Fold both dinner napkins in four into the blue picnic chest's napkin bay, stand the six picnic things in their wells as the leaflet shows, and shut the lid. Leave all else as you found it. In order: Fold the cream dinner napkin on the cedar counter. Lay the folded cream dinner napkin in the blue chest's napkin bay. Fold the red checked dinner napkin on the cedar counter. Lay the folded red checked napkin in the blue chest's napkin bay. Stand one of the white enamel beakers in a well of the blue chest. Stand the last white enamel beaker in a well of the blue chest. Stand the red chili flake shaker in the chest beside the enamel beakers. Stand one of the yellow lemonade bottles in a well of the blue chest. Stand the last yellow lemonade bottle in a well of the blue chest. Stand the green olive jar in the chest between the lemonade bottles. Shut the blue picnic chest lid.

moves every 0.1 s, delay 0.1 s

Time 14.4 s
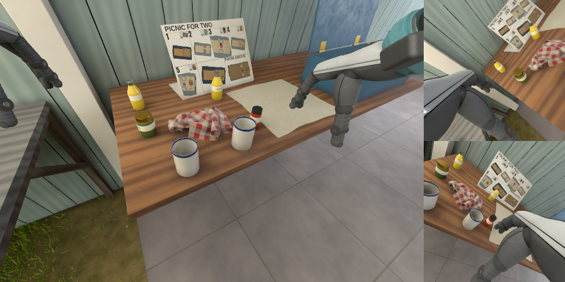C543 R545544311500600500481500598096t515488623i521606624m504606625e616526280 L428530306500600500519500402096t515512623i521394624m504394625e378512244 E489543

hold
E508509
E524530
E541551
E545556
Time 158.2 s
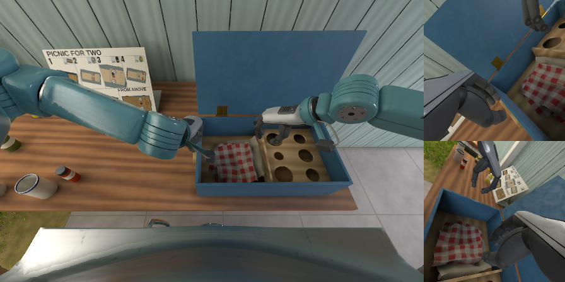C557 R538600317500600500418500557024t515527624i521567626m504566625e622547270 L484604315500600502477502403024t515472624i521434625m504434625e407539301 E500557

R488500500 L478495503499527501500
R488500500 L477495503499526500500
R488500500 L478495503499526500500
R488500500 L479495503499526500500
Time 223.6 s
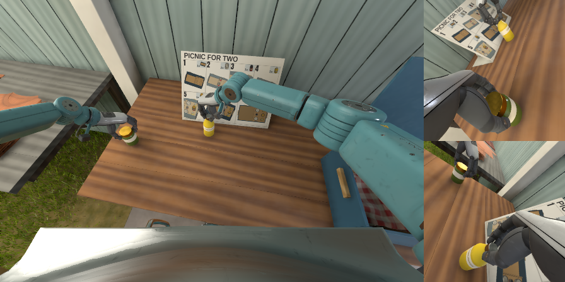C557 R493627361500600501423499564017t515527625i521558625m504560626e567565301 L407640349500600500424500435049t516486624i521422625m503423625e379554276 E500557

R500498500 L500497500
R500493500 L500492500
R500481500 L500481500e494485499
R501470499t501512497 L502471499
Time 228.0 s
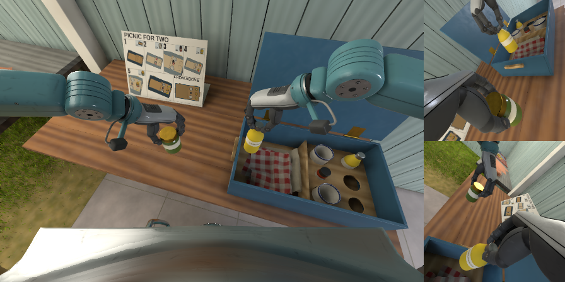C557 R528586317500600499418500558016t515528625i521557625m505560625e613545280 L466599317500600500418500443049t515487624i521422625m504423625e376529283 E500557

B475436509
B475438509
B476440508
B478442508
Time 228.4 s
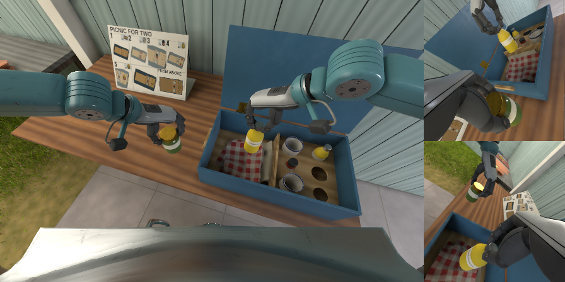C557 R528586317500600499418500558016t515528625i521557625m505560625e613545279 L466599317500600500418500443049t515487624i521422625m504423625e377529283 E500557

B479446507
B480450507
Lt502487499 B482454506
B484459506
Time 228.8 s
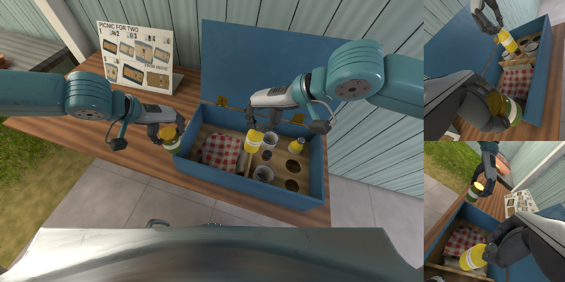C557 R528586317500600500418500558016t515528625i521557625m505560625e614545279 L466599317500600500418500443049t515487624i521422625m504423625e377529283 E500557

B485464505
B487468504
B489473504
B492479503
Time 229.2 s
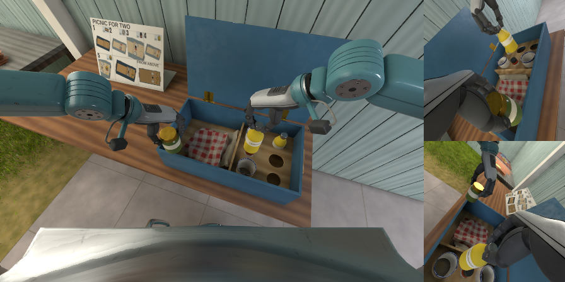C557 R528586317500600500418500558016t515528625i521557625m505560625e615545279 L466598317500600500418500443049t516486625i521422625m504423625e379529282 E500557

B494485502
R499499501500500499500 B496491501
hold
hold
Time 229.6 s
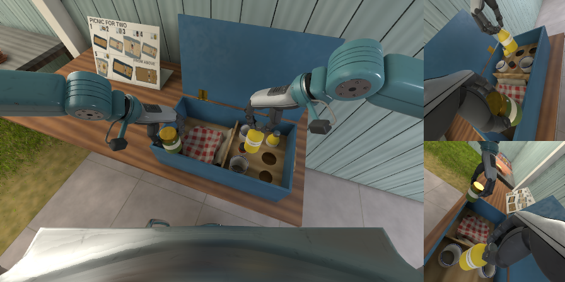C557 R529586317500600500418500558016t515528625i521557625m505560625e616545279 L466598317500600500418500443049t516486625i521422625m504423625e380529281 E500557

R499500500
hold
Lt499487498
hold
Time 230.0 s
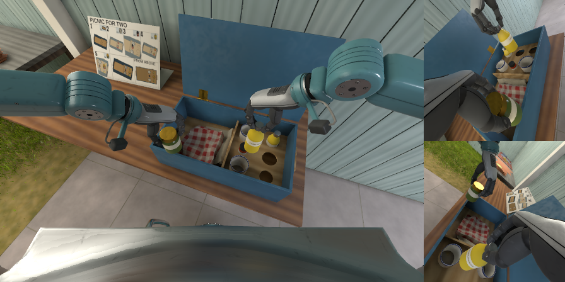C557 R529586317500600500418500558016t515528625i521557625m505560625e616545279 L466599317500600500418500443049t516486625i521422625m504423625e380529281 E500557

Rt501513497i499494498
hold
hold
R506500494501497500500
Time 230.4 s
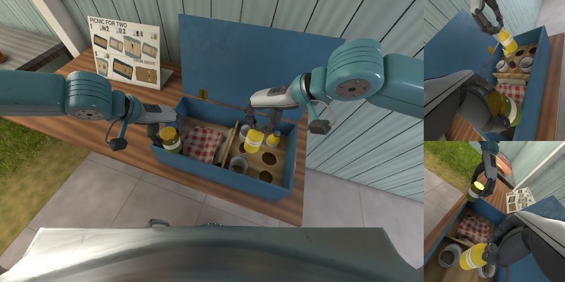C557 R529586317500600500418500558016t516528625i521557625m505559625e616545279 L466599317500600500418500443049t515486624i521422625m504423625e380529281 E500557

R513501487501494500500
R523502478502490499500
R531504471502486499500
R532510469502484500500
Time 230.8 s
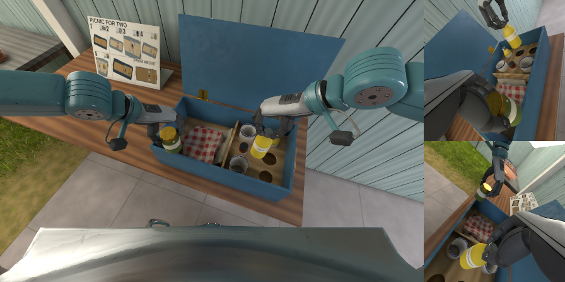C557 R536587310501600502412500548016t516528625i521557625m505559625e621544272 L466599317500600500418500443049t515486624i521422625m504423625e380529281 E500557

R527517473502486500500
R517529483501491499500
R508537493
R502533498
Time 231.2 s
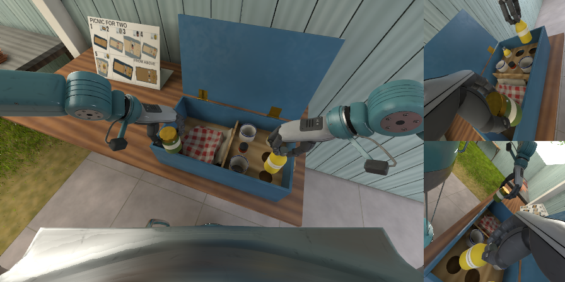C557 R545596301501600505406499533016t516528625i521557625m505559625e629543256 L466599317500600500418500443049t515486624i521422625m504423625e380529281 E500557

R500522499
R500511500
hold
Lt501488499
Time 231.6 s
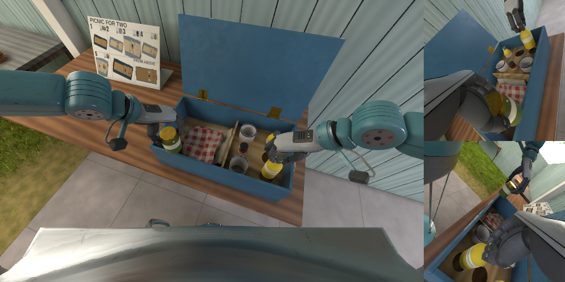C557 R546605301501600504406499533016t516528625i521557625m505559625e629546256 L466599317500600500418500443049t515486624i521422625m504423625e380529281 E500557

hold
R500501499
R501511498
R501521496
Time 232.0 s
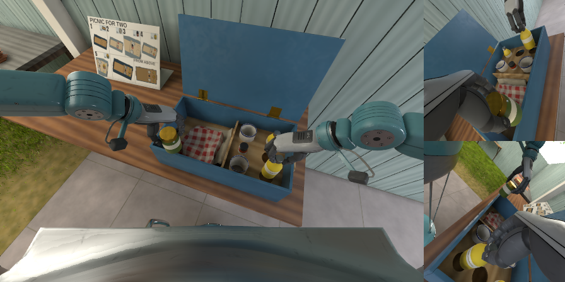C557 R546606301501600504406500533016t516528625i521557625m505559625e629546256 L466599317500600500418500443049t515487624i521422625m504423625e380529281 E500557

R501521497
R500514499
R500508500
R500505500
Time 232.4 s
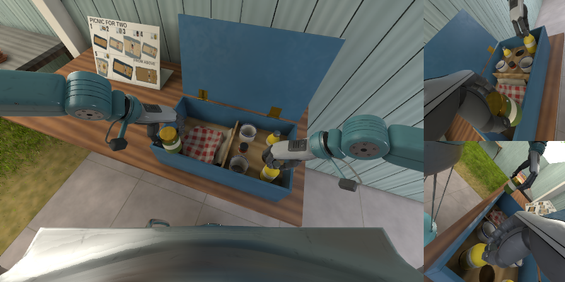C557 R546613300501600504406500533016t516528625i521557625m505559625e628549255 L466599317500600500418500443049t515487624i521422625m504423625e380529281 E500557

hold
hold
hold
R500505500t499513496i500495498
